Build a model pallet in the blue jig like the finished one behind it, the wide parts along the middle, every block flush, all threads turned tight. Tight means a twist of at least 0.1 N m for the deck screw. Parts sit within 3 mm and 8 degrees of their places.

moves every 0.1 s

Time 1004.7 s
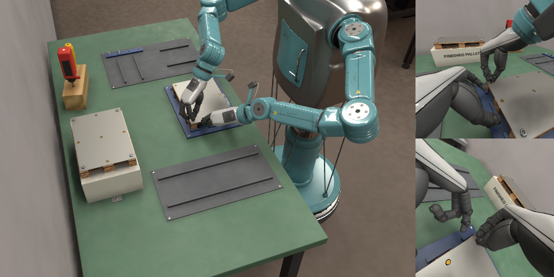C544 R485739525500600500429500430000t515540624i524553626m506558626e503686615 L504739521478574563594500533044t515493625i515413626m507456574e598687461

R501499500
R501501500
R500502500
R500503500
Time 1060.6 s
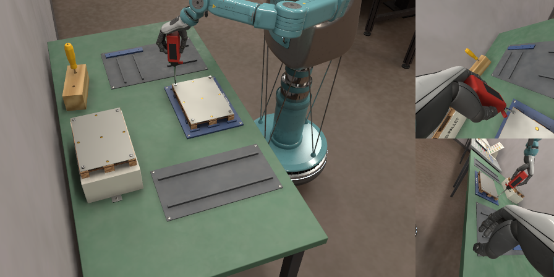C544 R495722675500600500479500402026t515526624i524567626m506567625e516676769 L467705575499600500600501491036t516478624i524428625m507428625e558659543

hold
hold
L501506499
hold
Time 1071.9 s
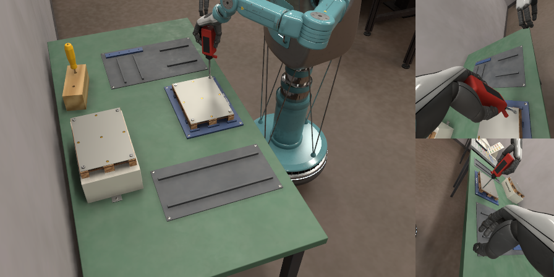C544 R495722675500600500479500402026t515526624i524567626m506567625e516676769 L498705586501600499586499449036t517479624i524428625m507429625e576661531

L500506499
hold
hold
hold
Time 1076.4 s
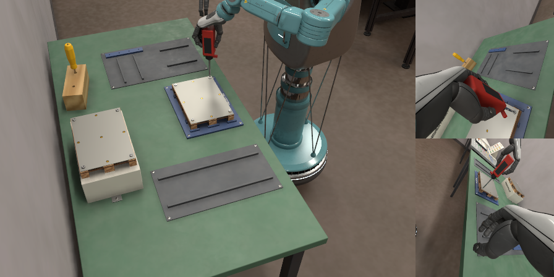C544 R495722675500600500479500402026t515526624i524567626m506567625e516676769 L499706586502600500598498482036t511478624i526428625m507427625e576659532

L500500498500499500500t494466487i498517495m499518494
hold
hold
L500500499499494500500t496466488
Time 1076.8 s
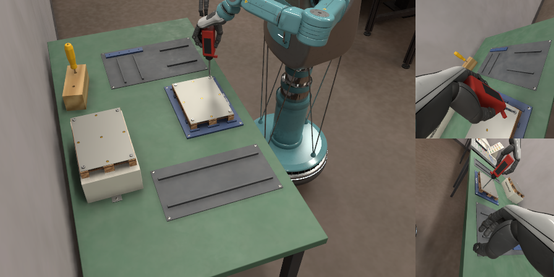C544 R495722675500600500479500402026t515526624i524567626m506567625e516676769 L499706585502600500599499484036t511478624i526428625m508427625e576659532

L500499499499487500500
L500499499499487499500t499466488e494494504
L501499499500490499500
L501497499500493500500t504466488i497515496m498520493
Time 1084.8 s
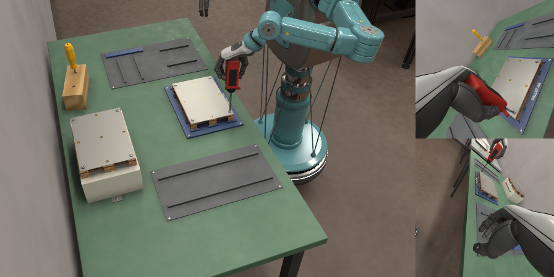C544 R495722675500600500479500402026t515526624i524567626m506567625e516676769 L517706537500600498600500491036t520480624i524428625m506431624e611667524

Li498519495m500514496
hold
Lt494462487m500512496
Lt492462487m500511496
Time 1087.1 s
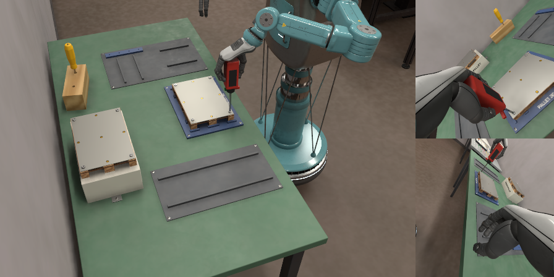C544 R495722675500600500479500402026t515526624i524567626m506567625e516676769 L516706537500600498597500526036t511479624i526429625m507428625e609667524

L500500500500492499500
L500499500500489499500
L500499500500490499500t503465488
L501498500500492499500
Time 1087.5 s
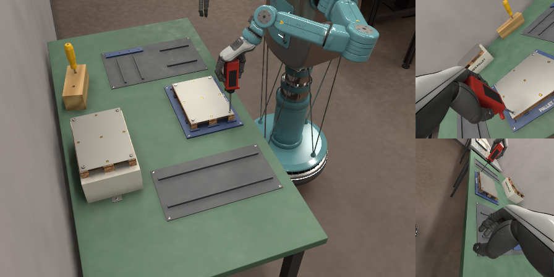C544 R495722675500600500479500402026t515526624i524567626m506567625e516676769 L516706537501600499592500539035t507478623i526429625m508427626e607666524

L501497500499495499500t507465488i497516495m498519493
L501495500499497499500
L500494500500497499500t508465488
L500494500
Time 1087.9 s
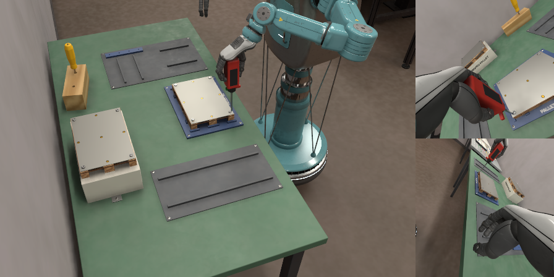C544 R495722675500600500479500402026t515526624i524567626m506567625e516676769 L517705537502600498589499545035t508478623i526430625m507427625e606666524

Lt510465487
hold
Lt510464487i497517495m498519493
hold
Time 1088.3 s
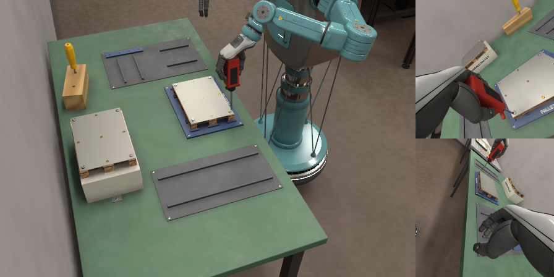C544 R495722675500600500479500402026t515526624i524567626m506567625e516676769 L516704537502600498589499546036t511478624i525429625m507427625e606665524

L495494499500501500500
L487486496
L474484491501503501500
L460489487501506501500t507464487i497518495m499518494e469491504
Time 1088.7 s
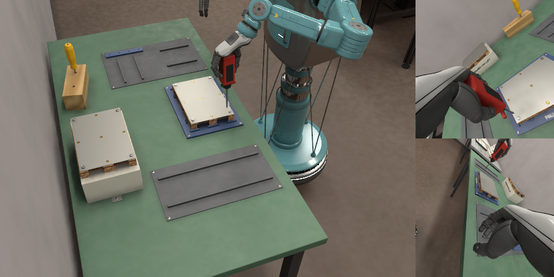C544 R495722675500600500479500402026t515526624i524567626m506567625e516676769 L511700535501600499590499544036t513479624i525428625m506428625e601664524

L453496484501507501500e465492506
L455499485501507501500
L463502487501505501500
L471504490501504502500
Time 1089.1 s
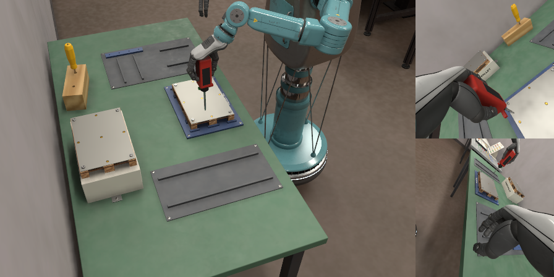C544 R495722675500600500479500402026t515526624i524567626m506567625e516676768 L493699529501600501594499535036t515479624i524428625m506428625e587662527

L481503494
L492501497
hold
L501499500
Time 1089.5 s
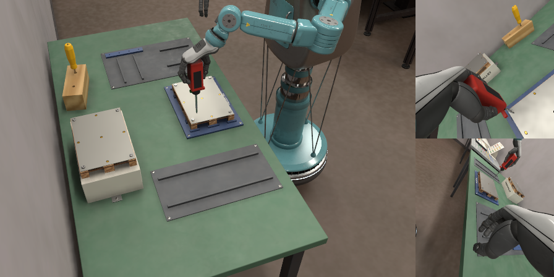C544 R495722675500600500479500402026t515526624i524567626m506567625e516676769 L488700527500600501594500533036t515479624i524428625m506429625e583663528

hold
L496501497
L490502491
L489504491
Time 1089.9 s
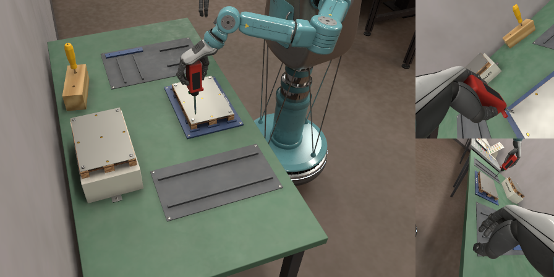C544 R495722675500600500479500402026t515526624i524567626m506567625e516676769 L486701526500600501594500533036t515479624i524428625m506429625e581663529

L494507495
L499508499
L501508500
L501508500
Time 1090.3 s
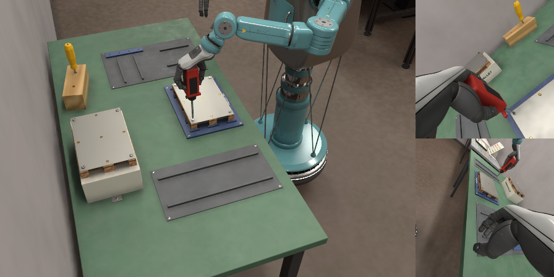C544 R495722675500600500479500402026t515526624i524567626m506567625e516676769 L484704524500600501594500533036t515479624i524428625m506429625e580664529

L500507500
L500507500
L500507500500500499500t506463487i498519495
hold
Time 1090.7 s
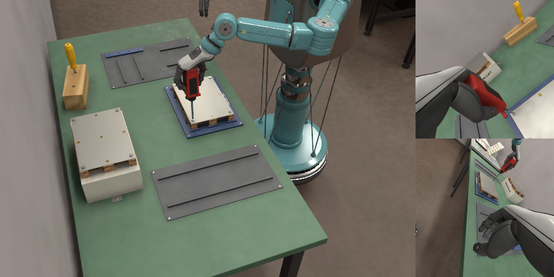C544 R495722675500600500479500402026t515526624i524567626m506567625e516676769 L484705525499600501594501533036t516479624i524428625m506429625e580665529

hold
hold
hold
hold
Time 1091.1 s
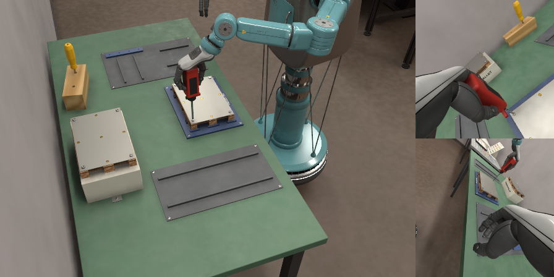C544 R495722675500600500479500402026t515526624i524567626m506567625e516676769 L484705525499600501594501533036t518479624i524428625m506429625e580665529

hold
Lt502463486m499516494
hold
hold
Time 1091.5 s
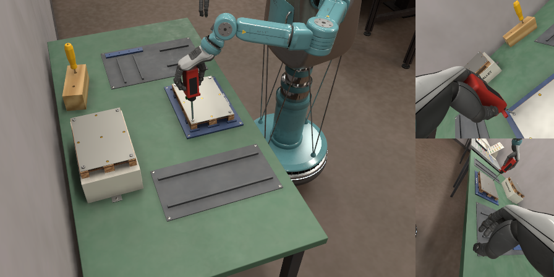C544 R495722675500600500479500402026t515526624i524567626m506567625e516676769 L484705525499600501594501533036t517479624i524428625m506429625e580665529

hold
hold
hold
hold
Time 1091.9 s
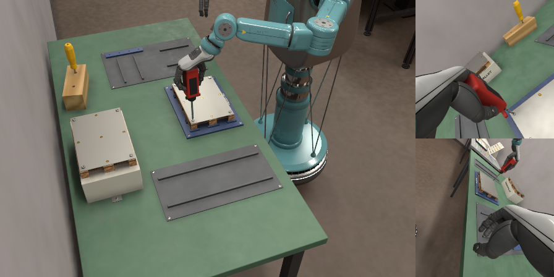C544 R495722675500600500479500402026t515526624i524567626m506567625e516676769 L484705525499600501594501533036t517479624i524428625m506429625e580665529

L501506499
hold
hold
L501506500
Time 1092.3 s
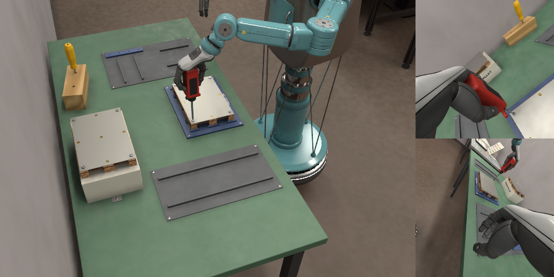C544 R495722675500600500479500402026t515526624i524567626m506567625e516676769 L484705525499600501594501533036t517479624i524428625m506429625e580665529

hold
hold
L501506499t502463487
L501507499
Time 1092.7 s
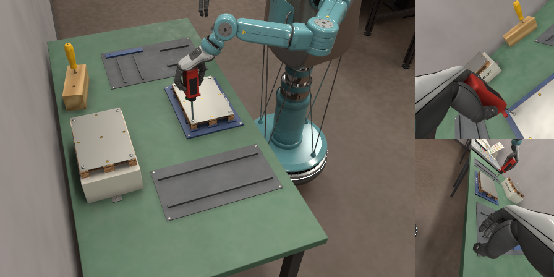C544 R495722675500600500479500402026t515526624i524567626m506567625e516676769 L484705525499600501594501533036t517479624i524428625m506429625e580665529

hold
hold
hold
hold
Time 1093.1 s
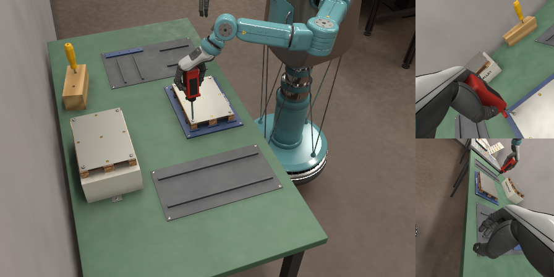C544 R495722675500600500479500402026t515526624i524567626m506567625e516676769 L484705525499600501594501533036t517479624i524428625m506429625e580665529

hold
hold
hold
hold
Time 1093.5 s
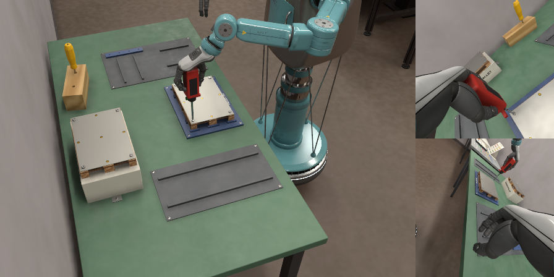C544 R495722675500600500479500402026t515526624i524567626m506567625e516676769 L484706525499600501594501533036t517479624i524428625m506429625e580665529

hold
L501507500t501463486
hold
hold
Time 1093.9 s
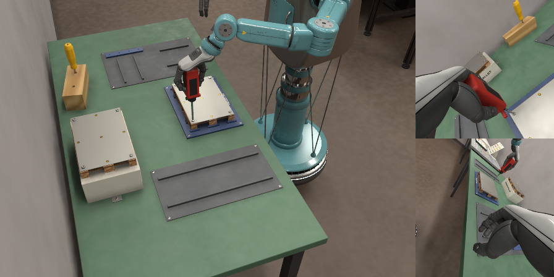C544 R495722675500600500479500402026t515526624i524567626m506567625e516676769 L484706525499600501594501533036t515479624i524428625m506429625e580665529

hold
hold
hold
Lt504464487m500517494
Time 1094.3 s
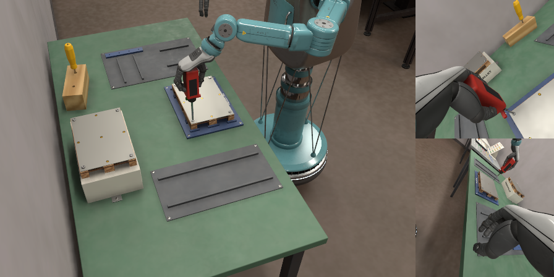C544 R495722675500600500479500402026t515526624i524567626m506567625e516676769 L484706525499600501594501533036t514479624i524428625m506428625e580665529

hold
hold
L500507500
hold
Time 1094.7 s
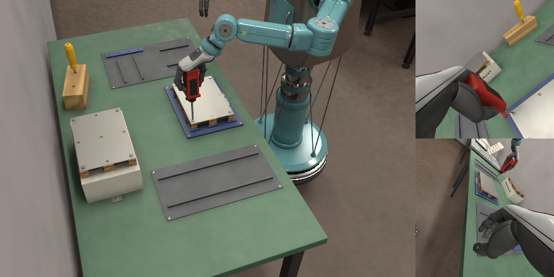C544 R495722675500600500479500402026t515526624i524567626m506567625e516676769 L484706525499600501594501534036t516479624i525428625m507429625e580665529

hold
hold
Li497520494m499514495
hold
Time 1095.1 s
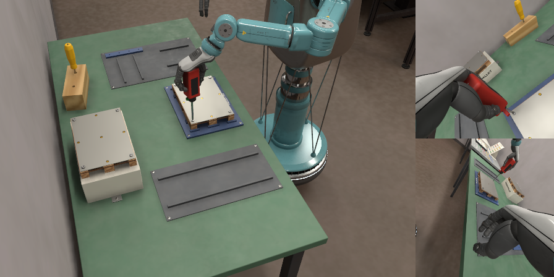C544 R495722675500600500479500402026t515526624i524567626m506567625e516676768 L484706524499600501594501534035t523480624i523428625m506431624e580665529

Lt494463486m500512496
hold
Lt489463487m501510497
hold
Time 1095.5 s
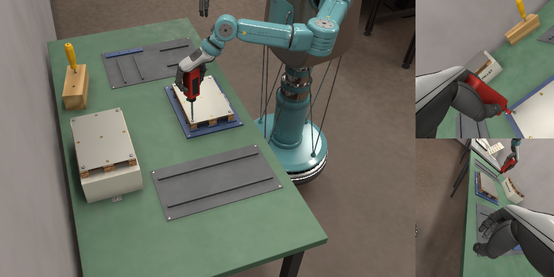C544 R495722675500600500479500402026t515526624i524567626m506567625e516676768 L484706524499600501594501535035t525479624i521427625m506432624e580665529

Lt488463486i501521494
Lt487463486
hold
L500506502500502499500t485463486
L500504502500497499500
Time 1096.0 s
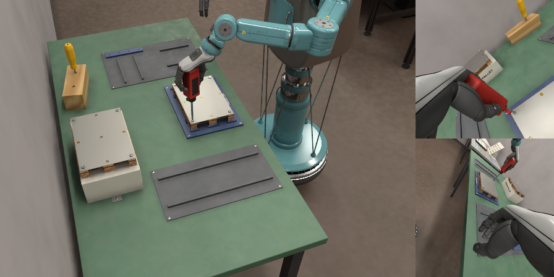C544 R495722675500600500479500402026t515526624i524567626m506567625e516676769 L484706524499600500593501537035t524479624i522427625m506432625e580665529

L500502502501492499500t484463486
L500501501501488499500
L500501501500486499500
L501501500499485500500t487463486i499520495
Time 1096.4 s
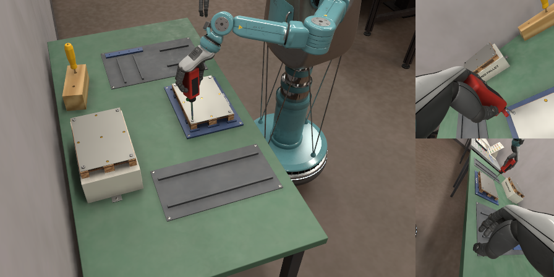C544 R495722675500600500479500402026t515526624i524567626m506567625e516676769 L484706525499600501583500556036t517479624i524427625m507429625e578664530

L501501500500487500500
L501501499500493499500m500515495
L500501499500499499500t495464487
hold
hold
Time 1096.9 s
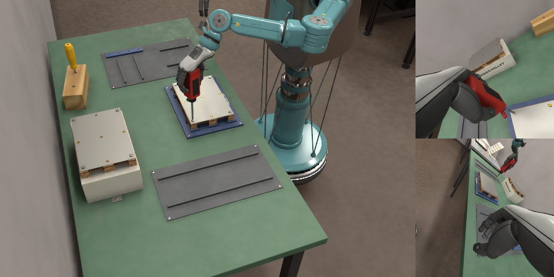C544 R495722675500600500479500402026t515526624i524567626m506567625e516676769 L484706525499600500576501565036t512479624i524428625m508428626e576664531

L501501500500495500500t498464486i498518495
L501501500500488500500
L501500500500487499500
L501500500501489499500t502465487m498517494
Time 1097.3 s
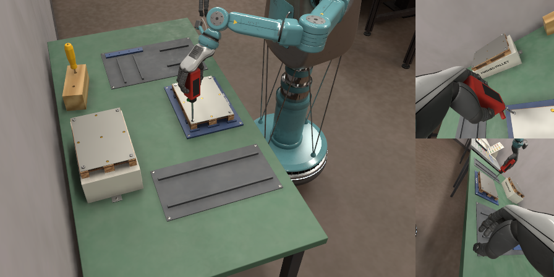C544 R495722675500600500479500402026t515526624i524567626m506567625e516676769 L484706525499600500567501575035t508478623i525429625m509427626e574664532

L501499500501493499500
L501497500500496499500t507466488m497519493
L500495500500497499500
L500493501500498499500t508466488
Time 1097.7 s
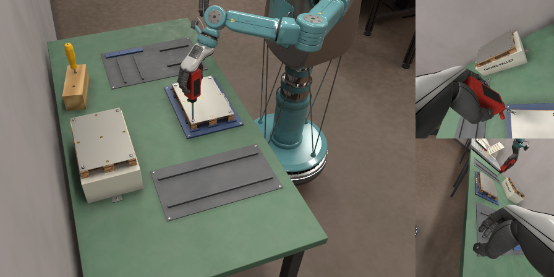C544 R495722675500600500479500402026t515526624i524567626m506567625e516676769 L484706524499600500560501580035t507478623i525429625m507427626e573663533

L501494501t509465488
L500496501
hold
Lt510465487
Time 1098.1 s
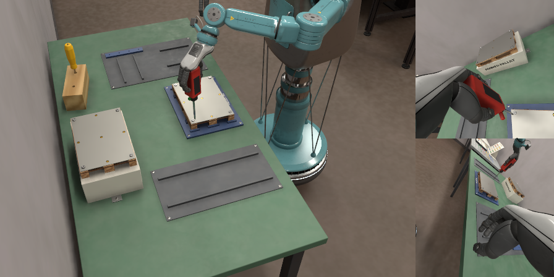C544 R495722675500600500479500402026t515526624i524567626m506567625e516676769 L485704525500600500559500581035t509478623i525429625m507427625e572662533

hold
L500499500
L500492498e500494501
L500481495500502500500t508464487i497519495e500491501
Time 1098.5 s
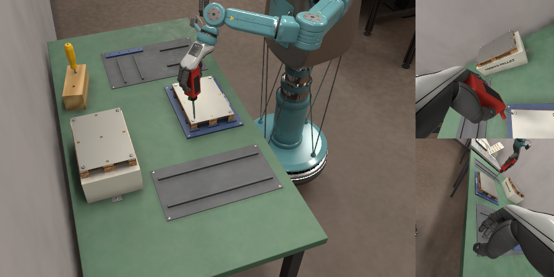C544 R495722675500600500479500402026t515526624i524567626m506567625e516676769 L485703524500600500559500580036t512478624i525428625m507428625e572662533

L499469491500505500500e503488501
L499463488500508500500e501486502
L499461486500508500500e501485502
L500466488500506500500
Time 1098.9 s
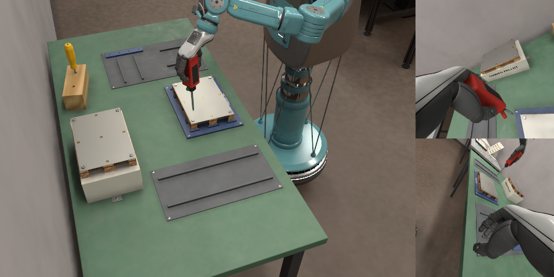C544 R495722675500600500479500402026t515526624i524567626m506567625e516676769 L484689520500600500567500574036t514479624i524428626m507428625e573656534

L500478492500504500500
L499488496
hold
hold
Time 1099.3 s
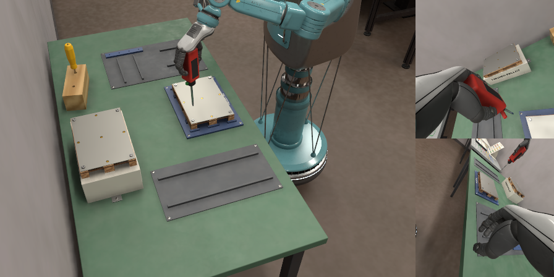C544 R495722675500600500479500402026t515526624i524567626m506567625e516676769 L484683517500600501569500572036t514479624i524428626m507428625e572654535

Lt507464487
B503501497
B512503488
L499500500 B524505476
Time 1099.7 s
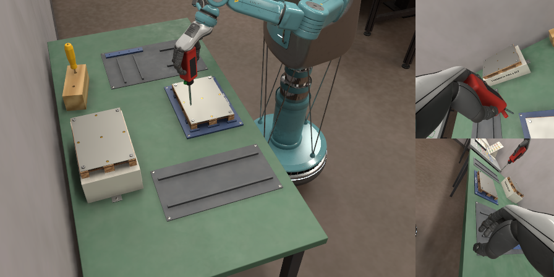C544 R494722676499600500478500402026t515526624i524567626m506567625e516676769 L481683518499600500570500571036t517479624i524428626m507429625e569654534

B537507463
B547509453
B554511445
Lt503463487i498520494m499516495 B559512440
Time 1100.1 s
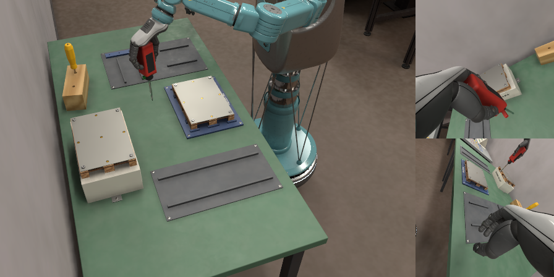C544 R479722681500600500465500406026t515526624i524567626m506567625e514676770 L445683526500600500579500561036t518479624i524428626m506429625e535654530

B562512438
B561511439
B557510442
B551509448
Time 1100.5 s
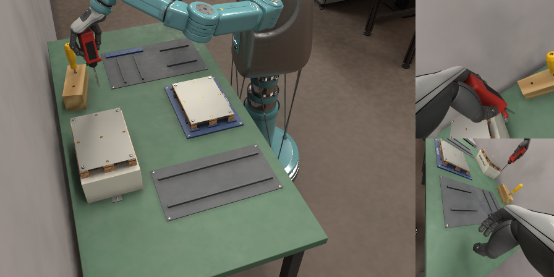C544 R461722691500600500448500414026t515526624i524567626m506567625e512676772 L398684545500600500589500545036t517479624i524428626m506429626e487654533

B543508456
B532507467
B520505479
Lt502463487m499516494
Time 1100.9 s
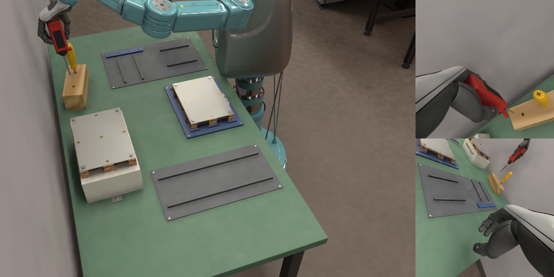C544 R451722698500600500439500420026t515526624i524567626m506567625e511676773 L373684560500600500594499535036t517479624i524428626m506429626e461654538

hold
hold
hold
hold
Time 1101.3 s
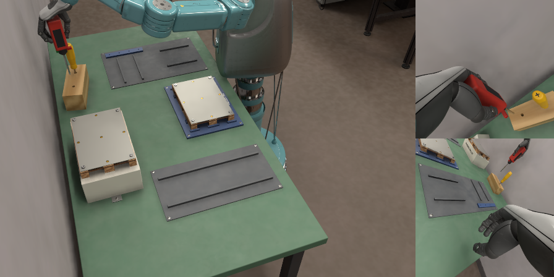C544 R452722698500600500439500420026t515526624i524567626m506567625e511676773 L374683560500600500594500535036t516479624i524428625m506429626e461654538

hold
hold
L500510502500501500500
L498521504
